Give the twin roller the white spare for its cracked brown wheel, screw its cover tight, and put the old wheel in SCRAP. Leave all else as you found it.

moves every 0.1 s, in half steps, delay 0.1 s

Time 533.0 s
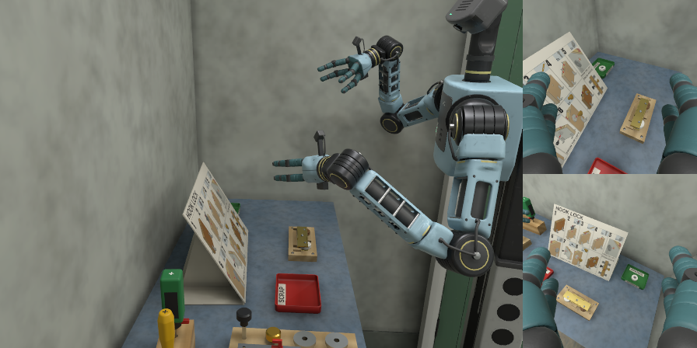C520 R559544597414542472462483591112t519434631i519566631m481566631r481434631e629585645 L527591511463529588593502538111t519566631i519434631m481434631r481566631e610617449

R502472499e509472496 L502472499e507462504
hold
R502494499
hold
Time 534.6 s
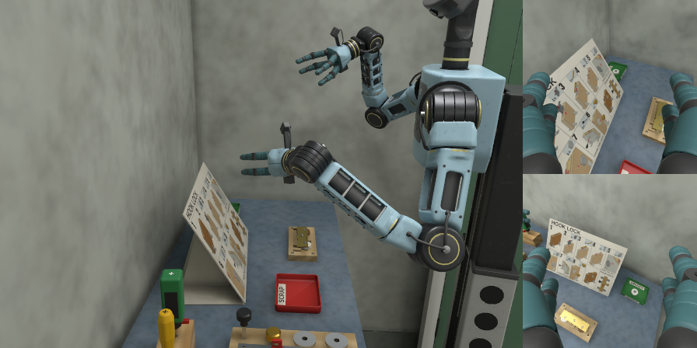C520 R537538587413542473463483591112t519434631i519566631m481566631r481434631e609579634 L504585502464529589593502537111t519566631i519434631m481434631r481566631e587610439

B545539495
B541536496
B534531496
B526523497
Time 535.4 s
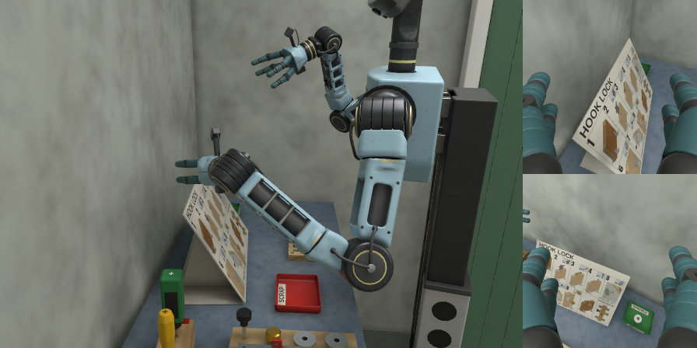C520 R504538574413542475465483592112t519434631i519566631m481566631r481434631e579580620 L470586490467529590594502534111t519566631i519434631m481434631r481566631e552610425

hold
hold
hold
hold
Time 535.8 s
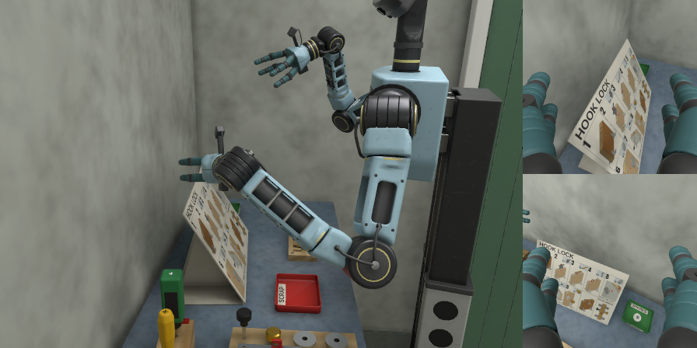C520 R506538575413542475465483592112t519434631i519566631m481566631r481434631e579580620 L471585491466529590594502534111t519566631i519434631m481434631r481566631e552610425

hold
hold
hold
hold
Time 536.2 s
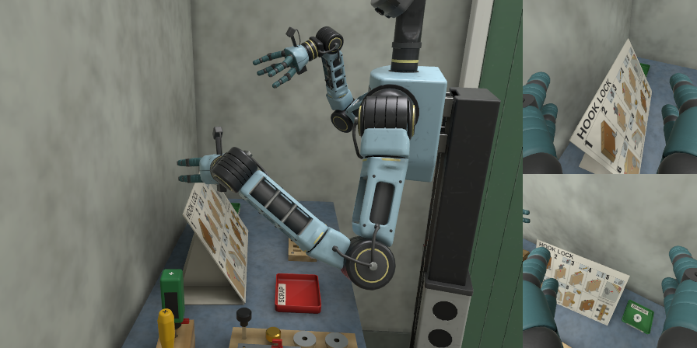C520 R505538575413542475465483592112t519434631i519566631m481566631r481434631e578579620 L471585490466529590594502534111t519566631i519434631m481434631r481566631e552610425

hold
R501500496
R505502489496496499500
R507508475487490494500e502506499
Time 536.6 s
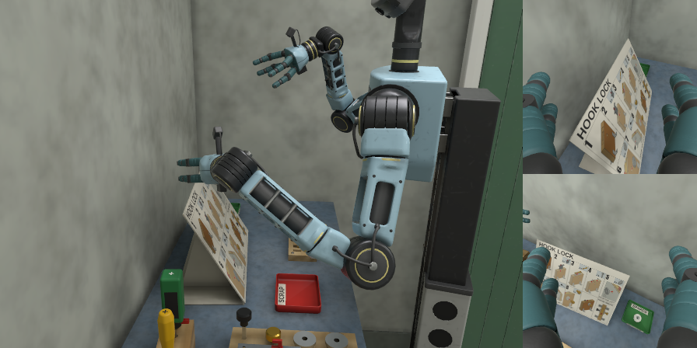C520 R505538575413542475465483592112t519434631i519566631m481566631r481434631e578580620 L470585490466529590594502534111t519566631i519434631m481434631r481566631e552610425

R511516455476480489500e505510495
R514522435465472484500e508514494
R522524417452464478500e509520490
R534520404440458470500e512524489
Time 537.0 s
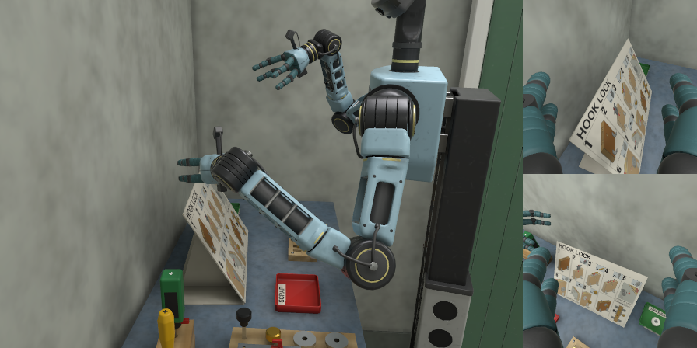C520 R506540568418543461456496590112t519434631i519566631m481566631r481434631e579581619 L471585490466529590594502534111t519566631i519434631m481434631r481566631e552610425

R547510395426454460500e515528485
R559496394412450450500e520532483
R570476401399448440500e523536479
R571452420385448428500e527540479
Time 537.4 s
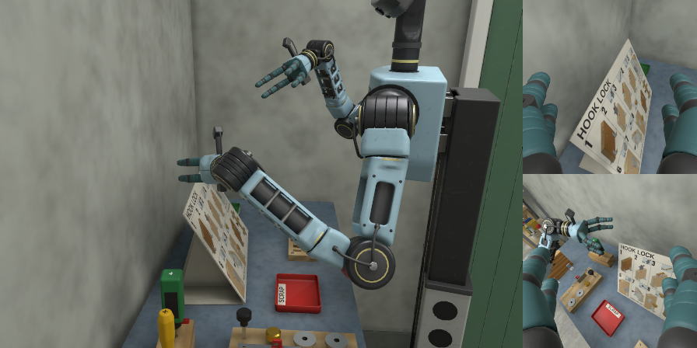C520 R513543549442534426439541568112t519434631i519566631m481566631r481434631e581585617 L470585490466529590594502534111t519566631i519434631m481434631r481566631e552610425

R562428449375448414500e530542475
R544412485367448399500e533542472
R513406527360450387500e538544469
R474418568357450374500e543544467
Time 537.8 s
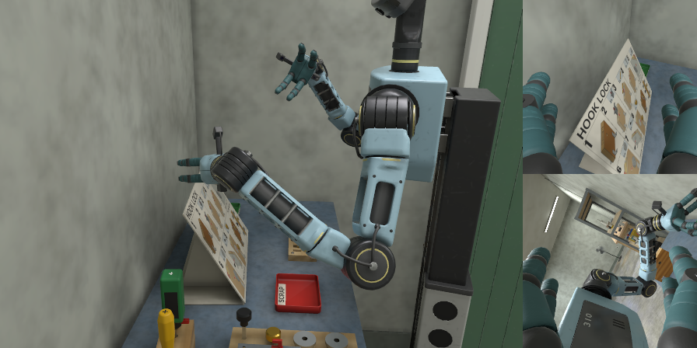C520 R525531538476489404463593499112t519434631i519566631m481566631r481434631e587592614 L471585490466529590594502534111t519566631i519434631m481434631r481566631e552610425

R432448601354448363500e546542463
R394496624353446354500e548540462
R365558630352446349500e553538461
R349628621351444343500e555534460
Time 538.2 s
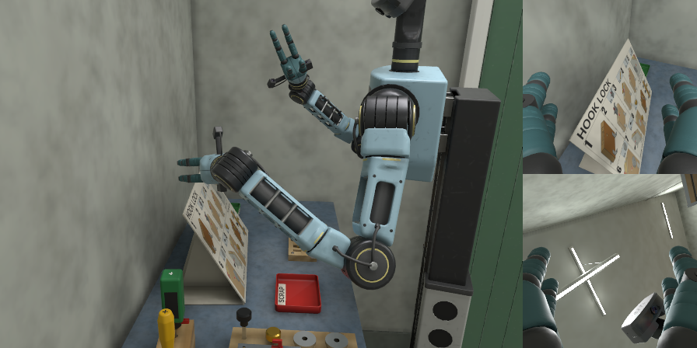C520 R516519553468433433542554427112t519434631i519566631m481566631r481434631e594599608 L471585490466529590594502534111t519566631i519434631m481434631r481566631e552610425

R350698594353444339500e557528462
R373760553356444334500
R415802507361446333500
R474816490357452338500e569516462
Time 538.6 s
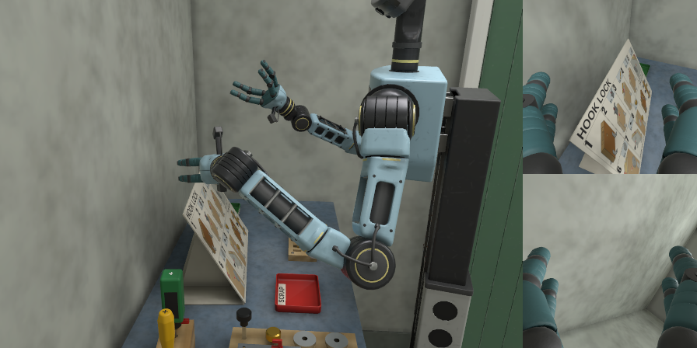C520 R489548572420447473559434454112t519434631i519566631m481566631r481434631e604604602 L470585490466529590594502534111t519566631i519434631m481434631r481566631e552610425

R532786520355474361500
R578738562364500386500
R606694589379522405500e608496435
R619664592394532420500e602488434
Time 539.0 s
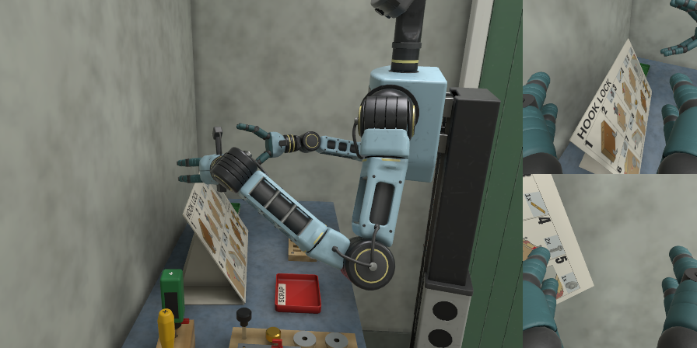C520 R489600576403506475485409539112t519434631i519566631m481566631r481434631e619605596 L470585490467529590594502534111t519566631i519434631m481434631r481566631e552610425

R624638583405536431500e592482435
R624616569417536441500e580476446
R617594556431534449500e569472455
R606572545445530459500e558472465
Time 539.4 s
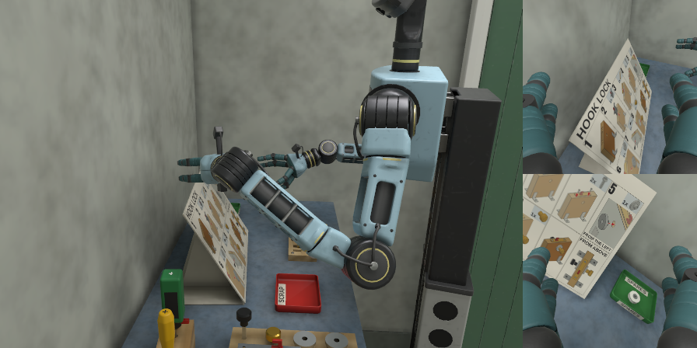C520 R510627590408535480467461586112t519434631i519566631m481566631r481434631e635602586 L471585490467529590594502534111t519566631i519434631m481434631r481566631e552610425

R588552535457526469500e546474471
R566536525469520477500e533480480
R541520516482514484500
R521508508
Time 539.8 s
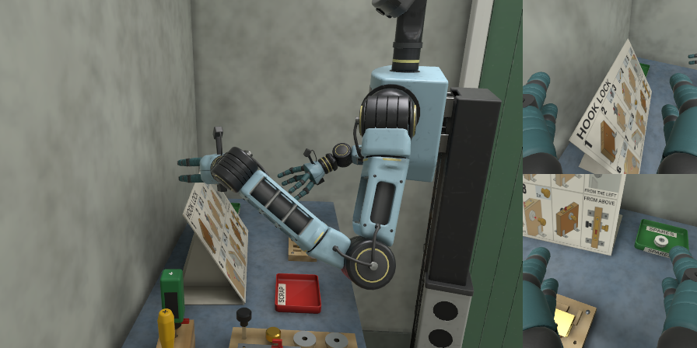C520 R527638596414548482477496597112t519434631i519566631m481566631r481434631e644597580 L471585490466529590594502534111t519566631i519434631m481434631r481566631e552610425

hold
R501500502500500500500
hold
hold
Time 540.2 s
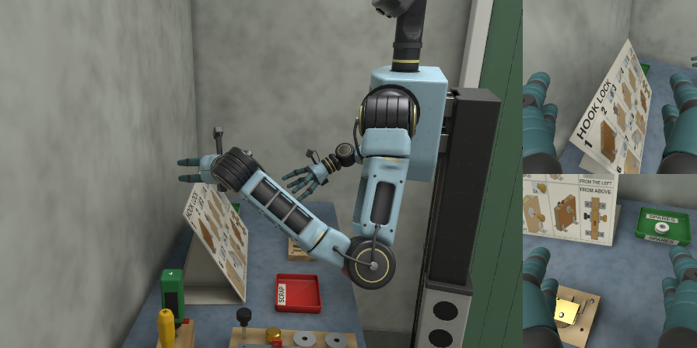C520 R529640598415550482480500598112t519434631i519566631m481566631r481434631e646596580 L471585490466529590594502534111t519566631i519434631m481434631r481566631e552610425

R530488496t500504500i500495500m500495500r500505500 L499500489494502498500t500495500i500505500m500505500r500495500
R558480494t500512500i500488500m500488500r500512500 L496500478487502496500
R579482492t500512500i500488500m500488500r500512500 L493498460474504495500t500498500i500502500m500502500r500498500
R580490490t500511500i500489500m500489500r500511500 L490498447465506492500t500494502i500510503m500510503r500490503
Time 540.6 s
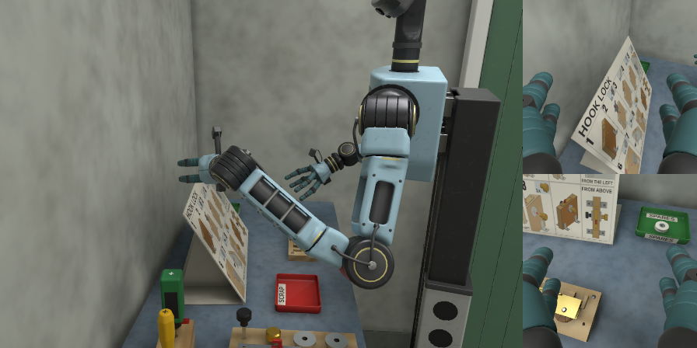C520 R533638597415550482480500598105t519439631i519561632m481561632r481439632e649593578 L470586489467532589594503534108t519562631i519437631m481437631r481563631e550609424

R557498491t500511500i500489500m500489500r500511500 L484502439459508492500t500499500i500501500m500501500r500499500
R528500496t500507500i500494500m500494500r500506500 L483506437457508492500t500495501i500508502m500508502r500492502
Rt500507500i500489500m500489500r500511500 L481510436456506494500t500491501i500514502m500514502r500486502
Rt500503500i500497500m500497500r500503500 L482514439457504496500t500489502i500517502m500517502r500483502e463452460
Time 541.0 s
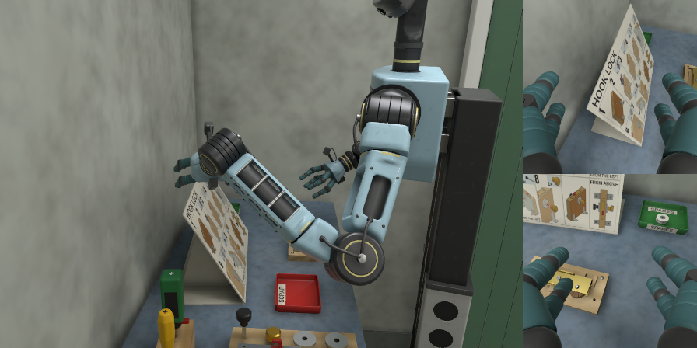C520 R544637596415550482480500598078t519454631i519548632m481548632r481452631e655587572 L468586479473553580596506529100t519559632i519442632m481442632r481558632e542601415

Rt500500499i500500499m500500499r500501500 L484516439457504498500t500505499i500493498m500493498r500507498e469454464
Rt500511499i500485499m500485499r500515499 L485520437456504500500t500509498i500487497m500487497r500513497e474456466
Rt500501500i500499500m500499500r500500499 L485522437454506499500e478454467
Ri500501500m500501500r500498499 L485524437454506499500
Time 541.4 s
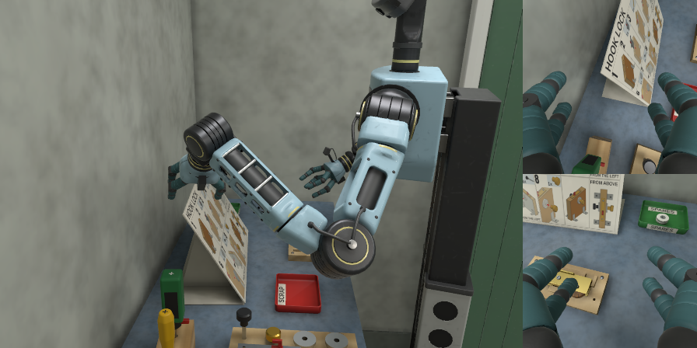C520 R544637596415550482479500598067t519458631i519542631m481542631r481458632e655587572 L464590468476572565597511524095t519557632i519446633m481446633r481554633e536593408

R502500501r500494500 L484524439456504500500
L484526439456504500500
L485528442455506496500
L485530442457506492500e477436471
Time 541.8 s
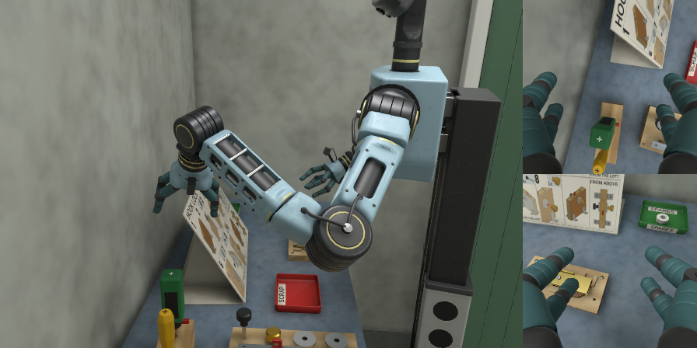C520 R544637596415550482479500598069t519457631i519542631m481542631r481457631e655587572 L461595456478587544597516517103t519560631i519440631m481440631r481560631e533585403

L485534444458504486500e473438478
L484536446461504483500e468444489
L484538448462504479500e464458502
L485538450465504477500e461470512
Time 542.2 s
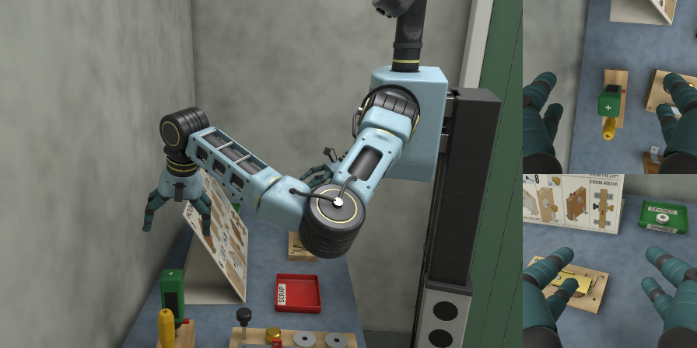C520 R544637596415550482479500598069t519457631i519542631m481543631r481457631e655587572 L458601446486597521599512510103t519560631i519440631m481440631r481560631e528575399

L487532457470502481500e466480515
L492524469477502485500e475488514
L497512482486502492500
hold
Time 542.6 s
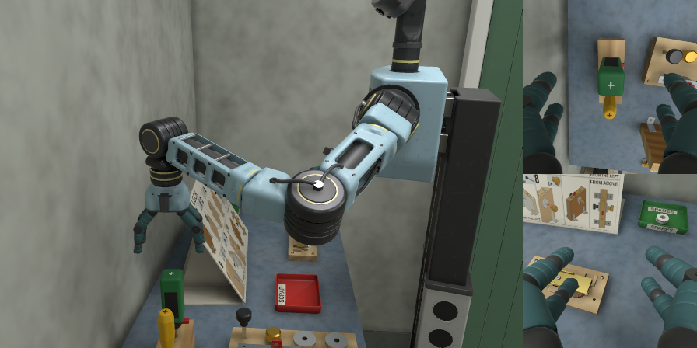C520 R544637596415550482479500598069t519457631i519542631m481543631r481457631e655587572 L456607438498600503600502506103t519560631i519440631m481440631r481560631e522570401

L502500499
hold
hold
hold
hold
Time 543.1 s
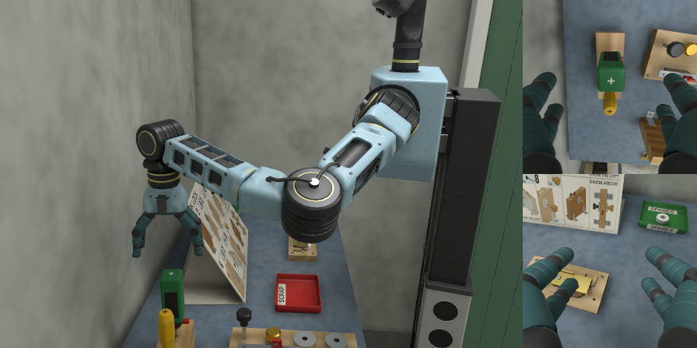C520 R544637596415550482479500598069t519457631i519542631m481543631r481457631e655587572 L456608437500600500600500506103t519560631i519440631m481440631r481560631e522570402

R504500501 L504496501
L506496502
hold
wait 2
L502510494t500495500i500505500m500505500r500495500e504490493
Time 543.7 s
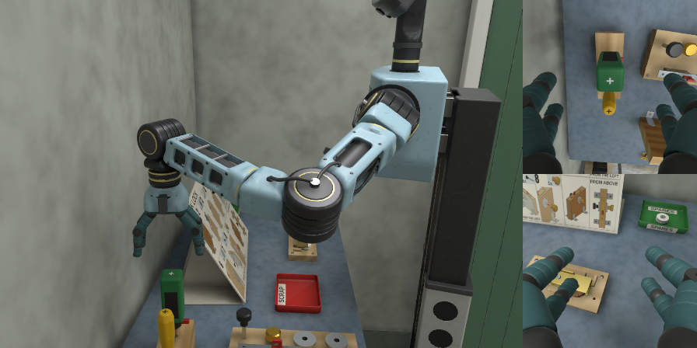C520 R544637596415550482479500598069t519457631i519542631m481543631r481457631e656587572 L456608437500600500600500506103t519560631i519440631m481440631r481560631e522570401

L503522488t500489500i500511500m500511500r500489500e508484486
L506548487t500489500i500511500m500511500r500489500
L505568489t500489500i500511500m500511500r500489500
L504584495t500489500i500511500m500511500r500489500
